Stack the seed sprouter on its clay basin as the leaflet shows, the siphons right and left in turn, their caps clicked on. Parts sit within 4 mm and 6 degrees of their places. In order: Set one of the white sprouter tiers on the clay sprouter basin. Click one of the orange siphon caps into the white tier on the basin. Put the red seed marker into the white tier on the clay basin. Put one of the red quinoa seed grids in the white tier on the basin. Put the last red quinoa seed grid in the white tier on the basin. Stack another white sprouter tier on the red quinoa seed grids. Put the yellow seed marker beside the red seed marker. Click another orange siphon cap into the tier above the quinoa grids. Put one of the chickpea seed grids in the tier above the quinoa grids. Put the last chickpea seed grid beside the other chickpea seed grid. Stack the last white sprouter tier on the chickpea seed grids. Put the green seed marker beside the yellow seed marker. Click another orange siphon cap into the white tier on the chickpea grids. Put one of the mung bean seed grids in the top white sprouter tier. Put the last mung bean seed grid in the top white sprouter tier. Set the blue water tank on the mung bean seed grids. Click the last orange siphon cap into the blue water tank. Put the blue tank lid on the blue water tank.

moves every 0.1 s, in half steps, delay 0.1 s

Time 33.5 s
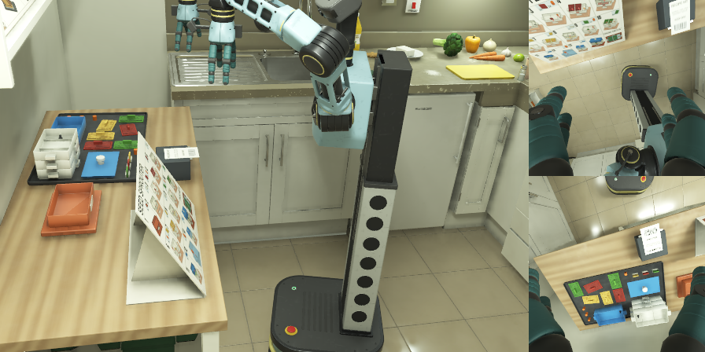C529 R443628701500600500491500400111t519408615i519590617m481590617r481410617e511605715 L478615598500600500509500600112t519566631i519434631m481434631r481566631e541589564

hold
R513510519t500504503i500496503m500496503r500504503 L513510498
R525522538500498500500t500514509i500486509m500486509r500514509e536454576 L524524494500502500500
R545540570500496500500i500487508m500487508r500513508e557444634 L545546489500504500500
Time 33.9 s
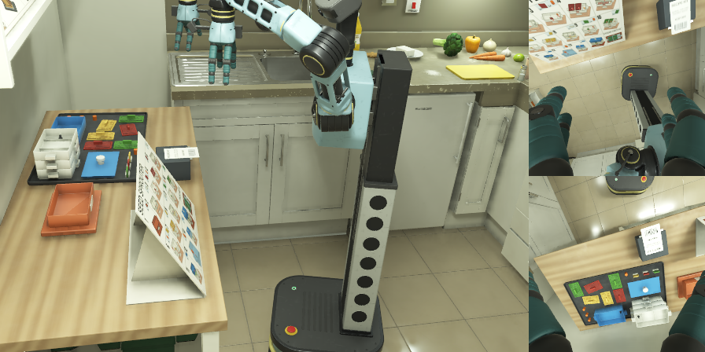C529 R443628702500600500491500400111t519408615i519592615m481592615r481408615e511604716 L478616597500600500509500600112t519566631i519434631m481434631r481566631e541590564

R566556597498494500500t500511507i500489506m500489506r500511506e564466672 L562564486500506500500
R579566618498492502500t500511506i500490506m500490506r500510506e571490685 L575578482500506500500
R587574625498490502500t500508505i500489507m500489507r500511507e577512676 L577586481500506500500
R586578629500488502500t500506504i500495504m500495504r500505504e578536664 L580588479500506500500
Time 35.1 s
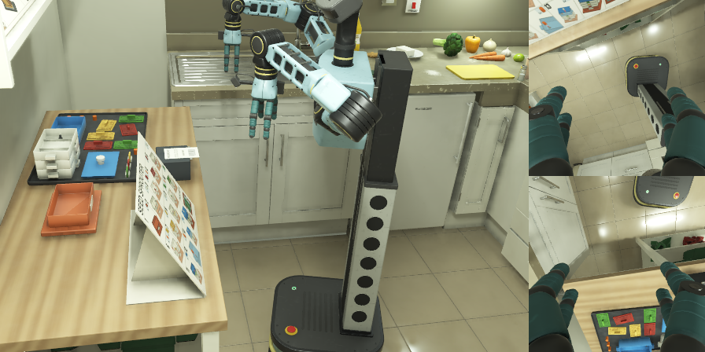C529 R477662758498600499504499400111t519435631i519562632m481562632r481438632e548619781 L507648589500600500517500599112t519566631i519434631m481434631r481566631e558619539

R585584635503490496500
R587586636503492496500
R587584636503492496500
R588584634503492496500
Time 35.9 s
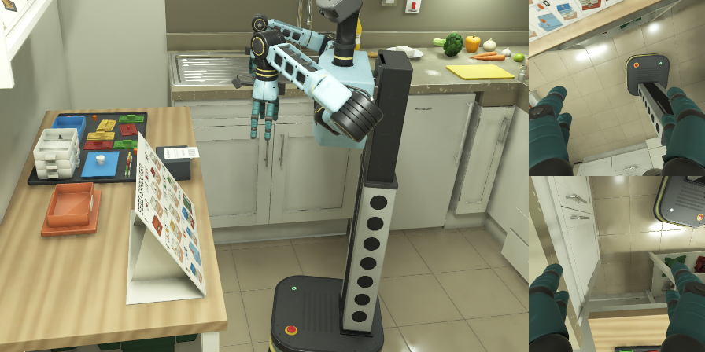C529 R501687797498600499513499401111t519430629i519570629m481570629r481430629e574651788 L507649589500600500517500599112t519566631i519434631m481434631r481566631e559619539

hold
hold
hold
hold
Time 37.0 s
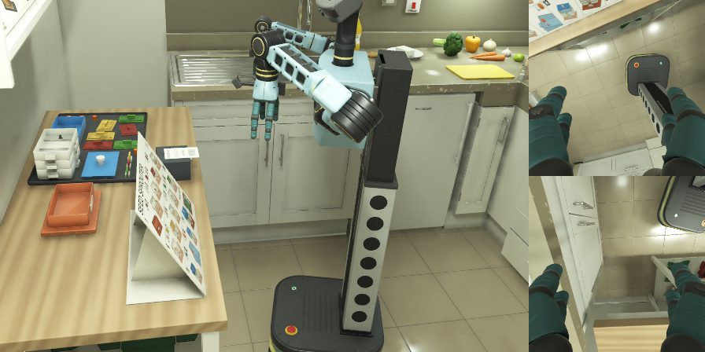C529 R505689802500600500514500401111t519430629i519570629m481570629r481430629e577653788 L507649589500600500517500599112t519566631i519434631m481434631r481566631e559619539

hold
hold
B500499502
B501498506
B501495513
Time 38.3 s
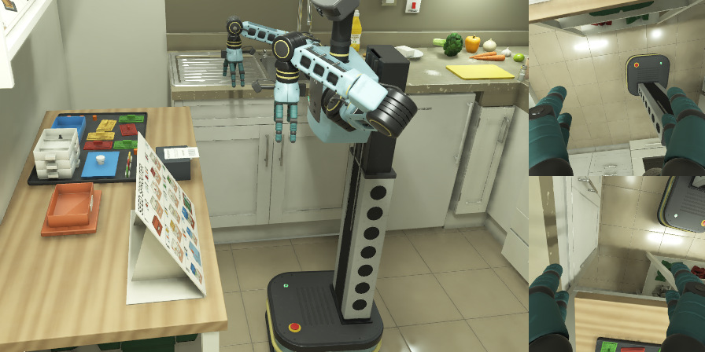C529 R473689794500600500535500406111t519430629i519570629m481570629r481430629e550653795 L522649586500600500495500600112t519566631i519434631m481434631r481566631e581620547

B508474571
B509472575
B509471579
B510470581
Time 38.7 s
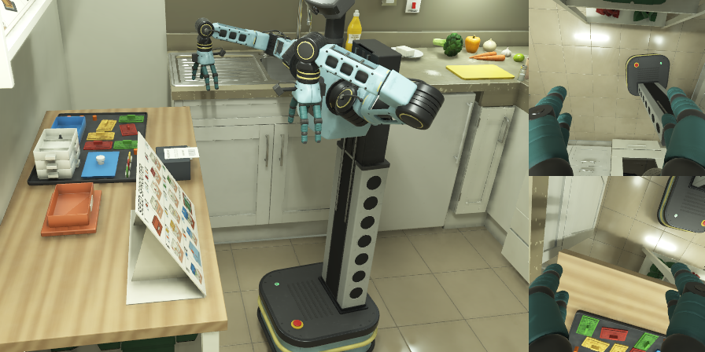C529 R444689780500600500554500416111t519430629i519570629m481570629r481430629e520653797 L535649587500600500474500597112t519566631i519434631m481434631r481566631e601620561

B510470584
B510469585
B510469587
B511468587
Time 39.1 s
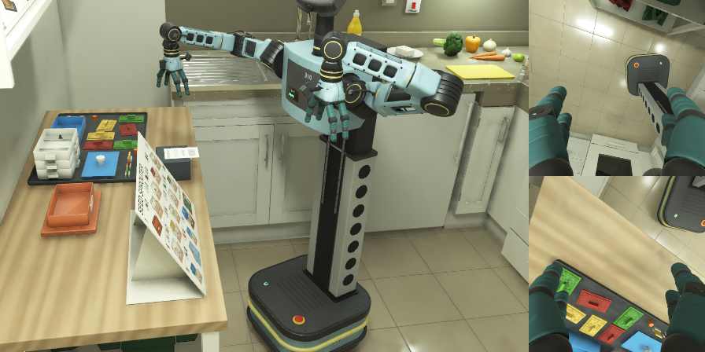C529 R415689756500600500573500432111t519430629i519570629m481570629r481430629e485653792 L551649592500600500451500587112t519566631i519434631m481434631r481566631e620620582

B511468587
B510468586
B510469585
B510470582
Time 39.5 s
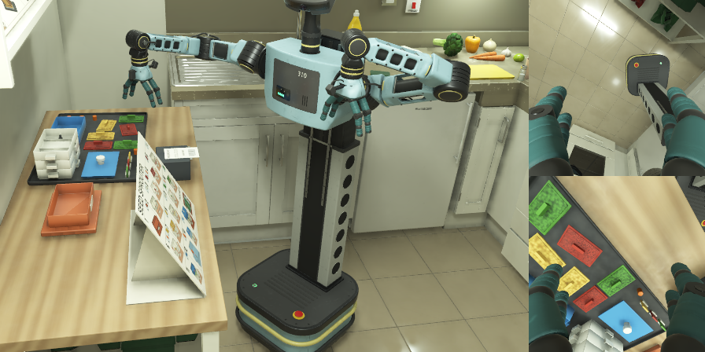C529 R392690725500600500588500452111t519430629i519570629m481570629r481430629e451653777 L565649600500600500431500572112t519566631i519434631m481434631r481566631e635620608

B510471579
B509473576
B508474572
B508475568
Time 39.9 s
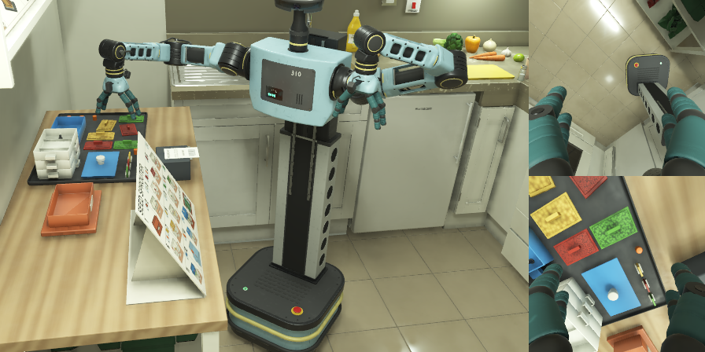C529 R378690693500600500596500473111t519430629i519570629m481570629r481430629e423653757 L575649611500600500416500555112t519566631i519434631m481434631r481566631e642620635

B507477563
B506479557
B505481550
B505484544
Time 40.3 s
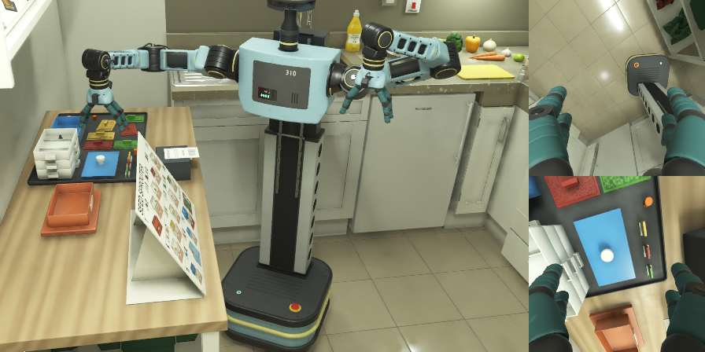C529 R373690666500600500600500491111t519430629i519570629m481570629r481430629e406653736 L582649620500600500408500539112t519566631i519434631m481434631r481566631e643620657

B504486538
B504489531
B503491524
B502494516
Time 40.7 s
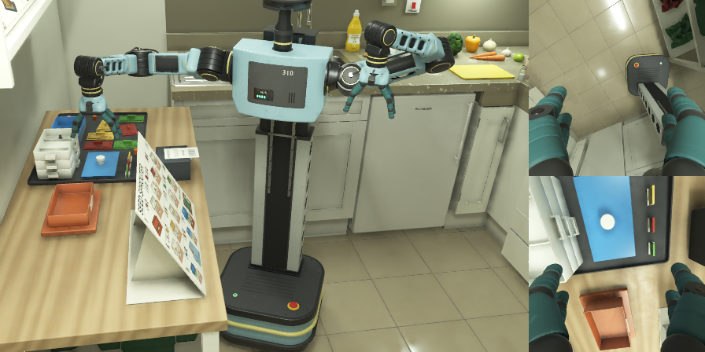C529 R373690650500600500600500502111t519430629i519570629m481570629r481430629e397653722 L585649626500600500404500529112t519566631i519434631m481434631r481566631e641620670

B500497509
hold
hold
hold
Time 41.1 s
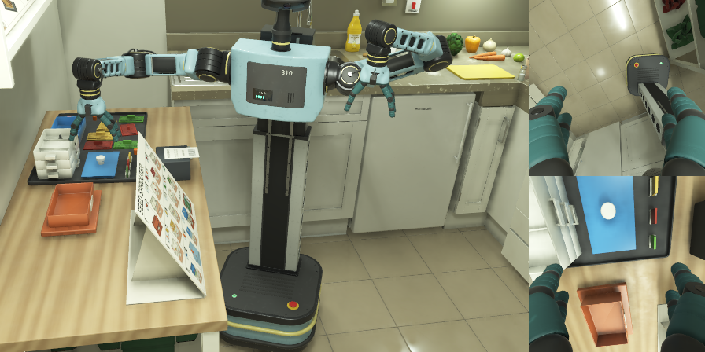C529 R373689647500600500600500504111t519430629i519570629m481570629r481430629e395653718 L586649628500600500404500527112t519566631i519434631m481434631r481566631e641620674

hold
hold
hold
hold
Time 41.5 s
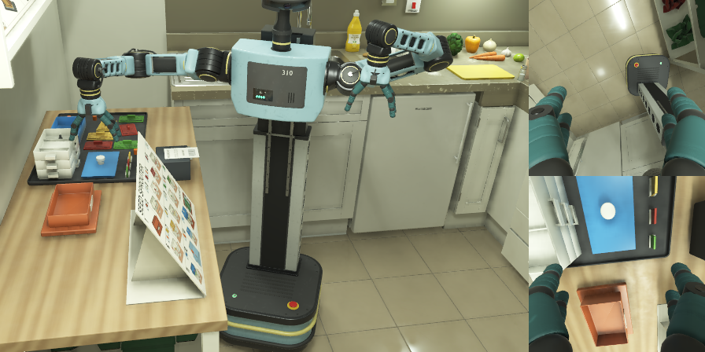C529 R373689647500600500600500504111t519430629i519570629m481570629r481430629e395653718 L586649628500600500404500527112t519566631i519434631m481434631r481566631e641620674

hold
E493500
E474500
E445501
E412501
E382501
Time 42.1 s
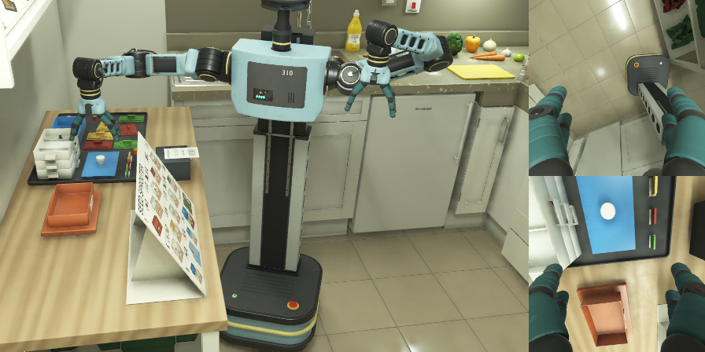C529 R373689647500600500600500504111t519430629i519570629m481570629r481430629e395653718 L586649628500600500404500527112t519566631i519434631m481434631r481566631e641619674

E359502
E346502
E343502
E352502
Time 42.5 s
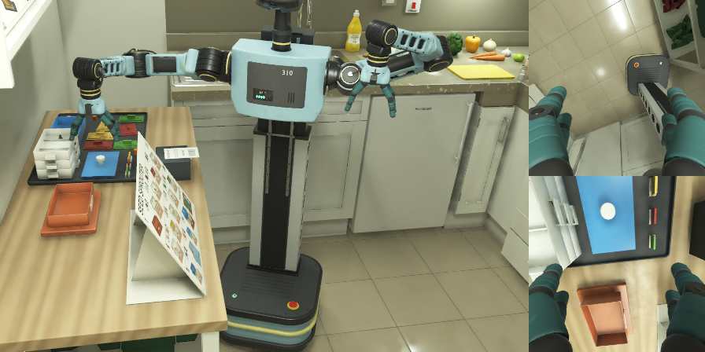C529 R373689647500600500600500504111t519430629i519570629m481570629r481430629e395653718 L586649628500600500404500527112t519566631i519434631m481434631r481566631e641620674

E371501
E399501
E433501
hold
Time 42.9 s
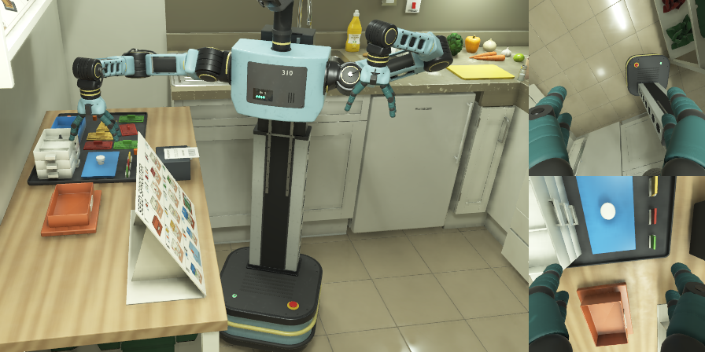C529 R373689647500600500600500504111t519430629i519570629m481570629r481430629e395653718 L586649628500600500404500527112t519566631i519434631m481434631r481566631e641620674

hold
hold
hold
hold
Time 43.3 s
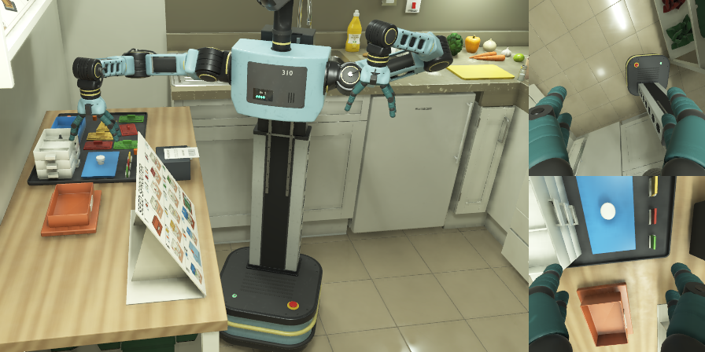C529 R373689647500600500600500504111t519430629i519570629m481570629r481430629e395653718 L586649628500600500404500527112t519566631i519434631m481434631r481566631e641620674

hold
R499498504
R487498512
R468498525500498500500
R434498549500494500500
R404498570500492500500
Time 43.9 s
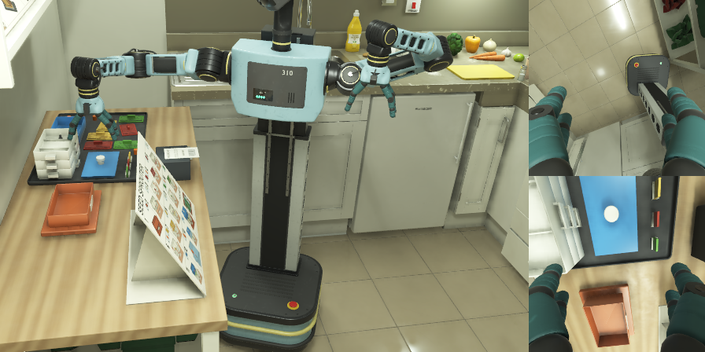C529 R370689649500600500600500504111t519430629i519570629m481570629r481430629e395653718 L586649628500600500404500527112t519566631i519434631m481434631r481566631e641620674

R381498588500490500500e506508515
R367498596499490502500e502508505
R366498599501490503500
R371498597501490503500
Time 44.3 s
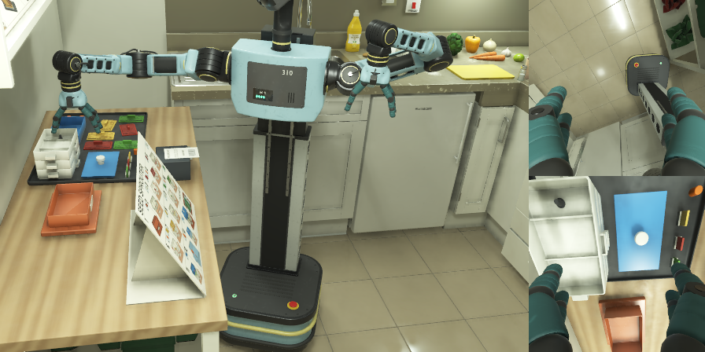C529 R352689661501600499600499510111t519430629i519570629m481570629r481430629e396654720 L586649628500600500404500527112t519566631i519434631m481434631r481566631e641620674

R393498581503490503500
R419496563
R453496539
hold
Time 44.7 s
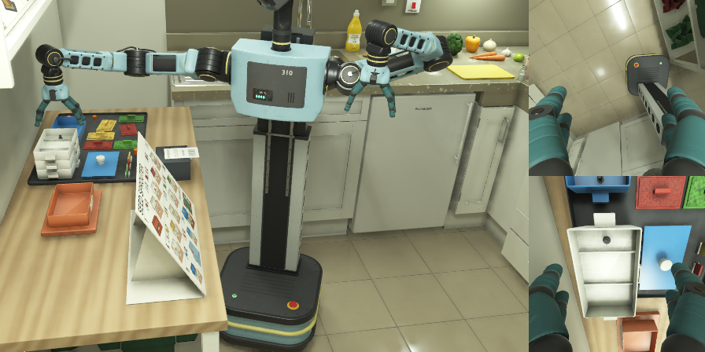C529 R336689673501600500599499514111t519430629i519570629m481570629r481430629e395652718 L585649628500600500404500527112t519566631i519434631m481434631r481566631e641620674

hold
hold
hold
hold
R497516501
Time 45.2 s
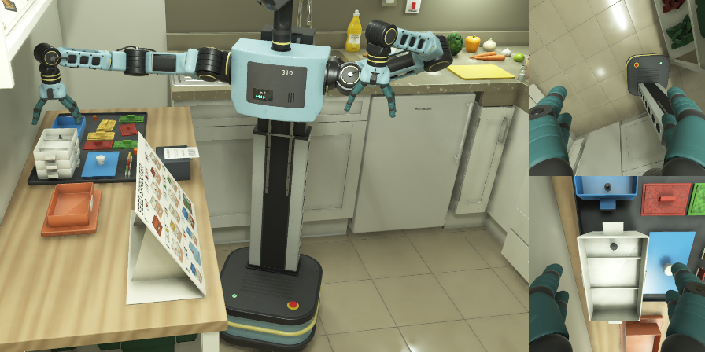C529 R334689674500600500599500515111t519430629i519570629m481570629r481430629e394651718 L586649628500600500404500527112t519566631i519434631m481434631r481566631e641620674

R496534501
R494550500
R494556500
R496554501
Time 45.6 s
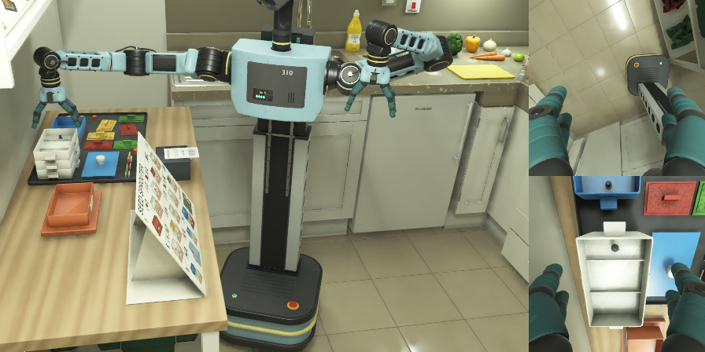C529 R333693674500600501599500515111t519430629i519570629m481570629r481430629e394651718 L586649628500600500404500527112t519566631i519434631m481434631r481566631e641619674

R499548502
R502542501497500501500e502514505
R501536503
R502524501
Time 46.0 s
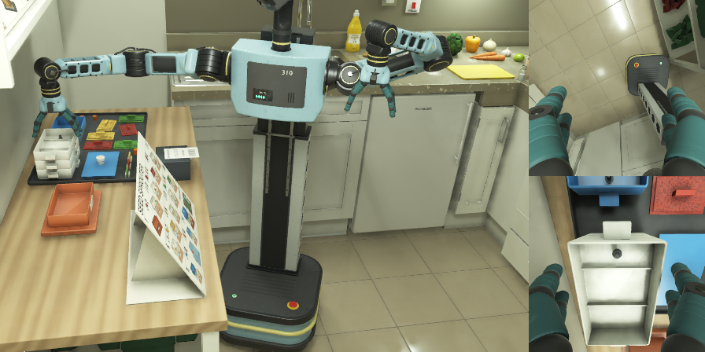C529 R332701674500600501599500515111t519430629i519570629m481570629r481430629e395652718 L585649628500600500404500527112t519566631i519434631m481434631r481566631e641620674

hold
hold
Rt500507502i500495502m500495502r500505502
Ri500489502m500489502r500511502
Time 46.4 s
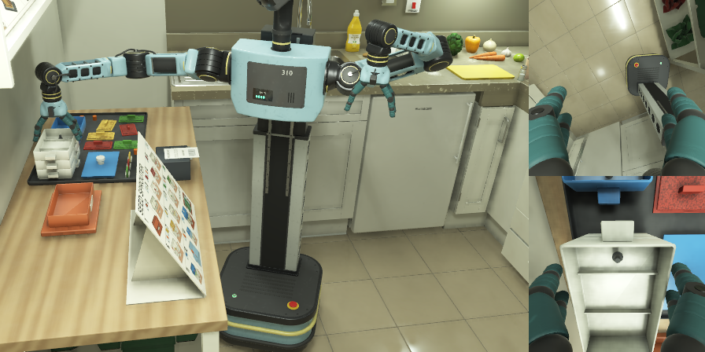C529 R332704674500600500599500515111t519430629i519570629m481570629r481430629e395653718 L585649628500600500404500527112t519566631i519434631m481434631r481566631e641620674

Rt500505501i500490502m500490502r500510502
Rt500506500
Rt500505502i500495503m500495503r500506503
Rt500509503i500488504m500488504r500513504
Rt500511504i500482505m500482505r500518505
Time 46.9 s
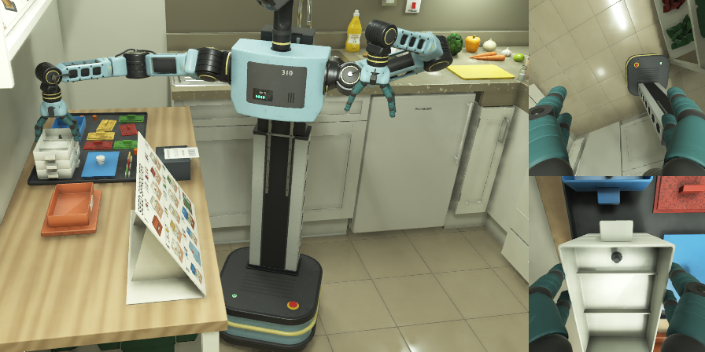C529 R332705674500600500599500515110t519437631i519563630m481563630r481437630e395653718 L585649628500600500404500527112t519566631i519434631m481434631r481566631e641620674

Rr500517504
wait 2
R502482501
R506464496
R517454468
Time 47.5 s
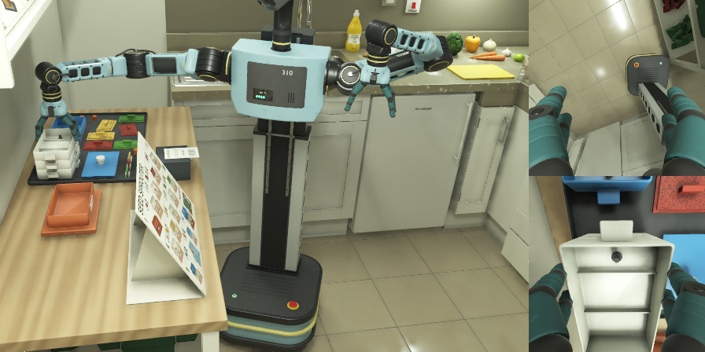C529 R332704674500600500599500515108t519438632i519562631m481562631r481438631e395653718 L586649628500600500404500527112t519566631i519434631m481434631r481566631e641620674

R534458432
R552470393500498500500
R563484367
R571492351
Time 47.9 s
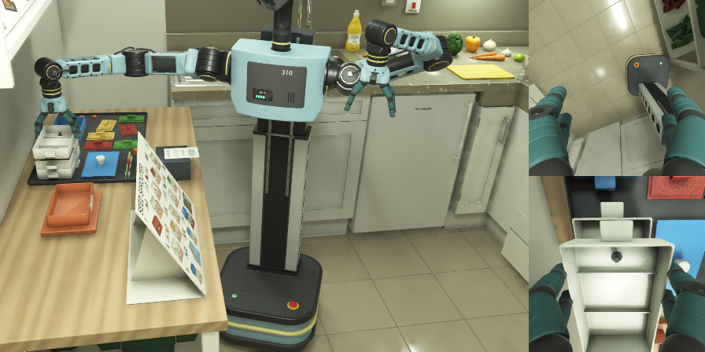C529 R336698666499600500599501515108t519438632i519562631m481562631r481438631e394650716 L585649628500600500404500527112t519566631i519434631m481434631r481566631e641619674

R574498343498498499500
R576500342498498499500
R576502342498496499500
R579502341
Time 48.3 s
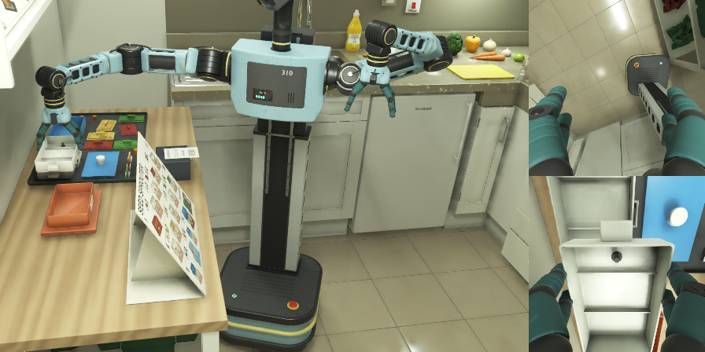C529 R346698643499600501599501516108t519438632i519562631m481562631r481438631e392643704 L585649628500600500404500527112t519566631i519434631m481434631r481566631e641619674

R577502340
R576500342
R573500352498498499500
R562500376
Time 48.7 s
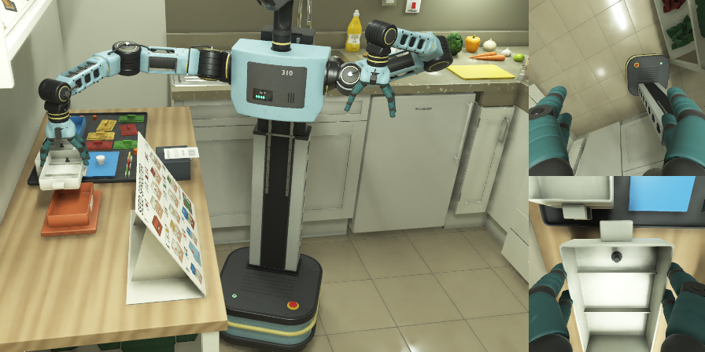C529 R357698618499600501599500517108t519438632i519562631m481562631r481438631e394637685 L585649628500600500404500527112t519566631i519434631m481434631r481566631e641620674

R547500408
R530500445496498501500
hold
hold
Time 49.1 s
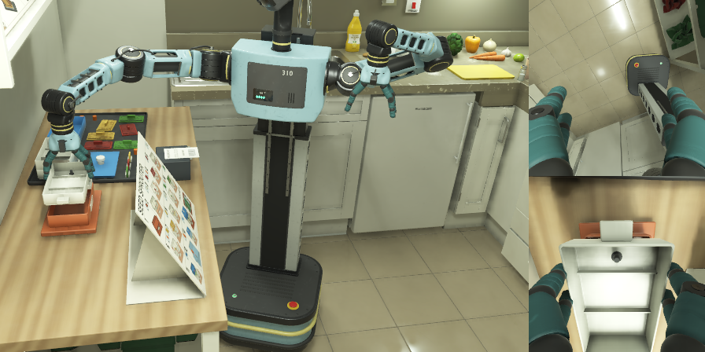C529 R366699601500600501598500518108t519438632i519562631m481562631r481438631e400637670 L586649628500600500404500527112t519566631i519434631m481434631r481566631e641620674

hold
hold
hold
R500508506
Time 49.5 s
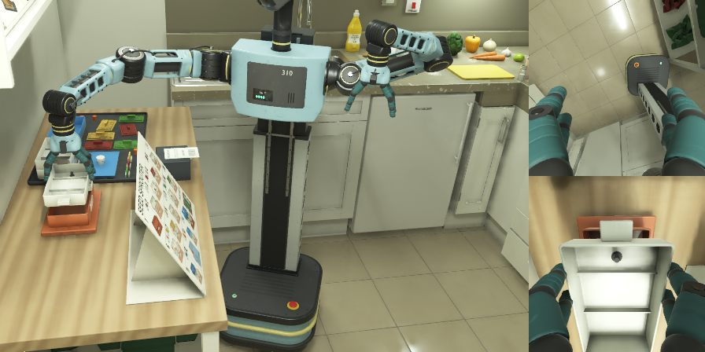C529 R366699600500600500598500518108t519438632i519562631m481562631r481438631e400637669 L586649628500600500404500527112t519566631i519434631m481434631r481566631e641620674

R497518514498500499500e494500504
R497526516
R497528516
R499528510
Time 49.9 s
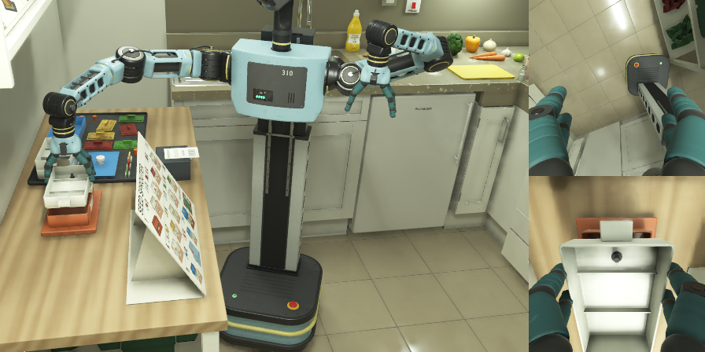C529 R366701601500600499598500518108t519438632i519562631m481562631r481438631e400637670 L586649628500600500404500527112t519566631i519434631m481434631r481566631e641620674

R500524506
R501516504
R501508503
R501502503
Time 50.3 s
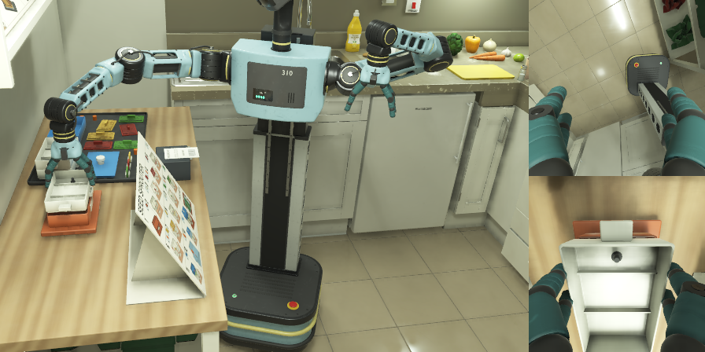C529 R365705602500600499598500518108t519438632i519562631m481562631r481438631e399638671 L586649628500600500404500527112t519566631i519434631m481434631r481566631e641620674

hold
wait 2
R501504503
R501512503
R501516503498500499500
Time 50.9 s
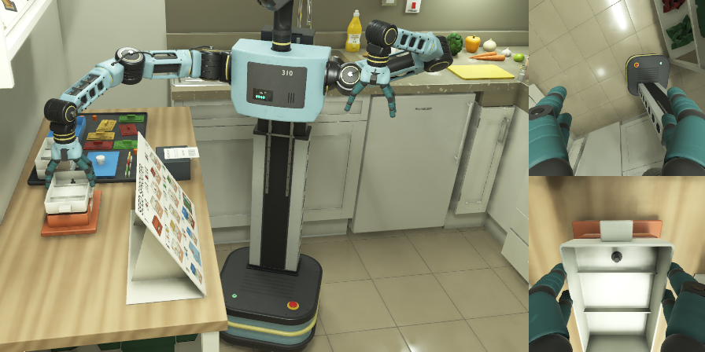C529 R365706602500600499598500518108t519438632i519562631m481562631r481438631e399638671 L586649628500600500404500527112t519566631i519434631m481434631r481566631e641620674

R501516503
R501512503
hold
hold
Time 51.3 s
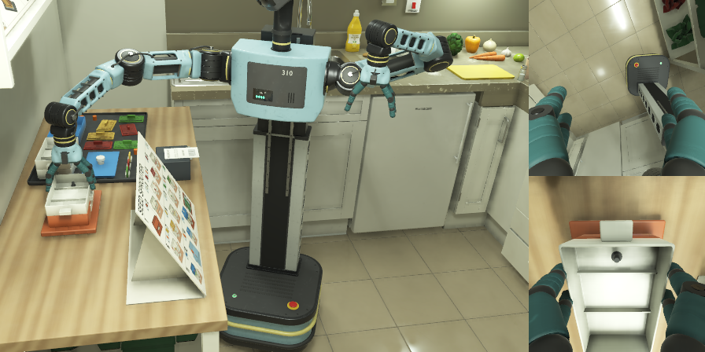C529 R365709602500600499598500518108t519438632i519562631m481562631r481438631e399639671 L586649628500600500404500527112t519566631i519434631m481434631r481566631e641620674

hold
hold
R499498502
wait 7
Rt500508502i500489503m500489503r500512503
Rt500502501i500497501m500497501r500503501
Rt500499500i500501500m500501500r500499500
Rt500496500i500503500m500503500r500496500
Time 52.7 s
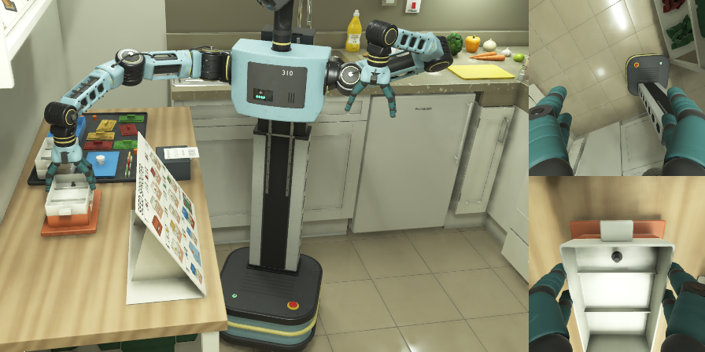C529 R365709602500600499598500518111t519437631i519564631m481564631r481437631e399639670 L586649628500600500404500527112t519566631i519434631m481434631r481566631e641620674

Rt500495498i500505498m500505498r500494498
Rt500495497i500505498m500505498r500494498
Rt500497498r500496498
Ri500501499m500501499r500498499
